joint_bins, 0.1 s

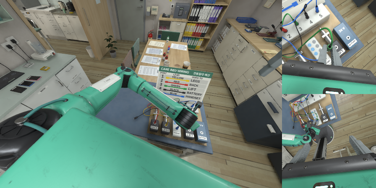R joints 146 51 -113 114 -51 97 -122, 437 -247 587, 0 0 -100, 0 -100 0, 110. L joints 71 7 -99 113 33 -78 78, 453 -146 190, 48 -32 -82, -56 -83 0, 13. Torso joints 831. Base. Head 24 52. Camera 124 28 745, 56 25 -79, 41 -91 0

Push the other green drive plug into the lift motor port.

128 128 128 128 128 128 128 255 122 121 123 121 112 126 138 1 128 128 128 128 128 128
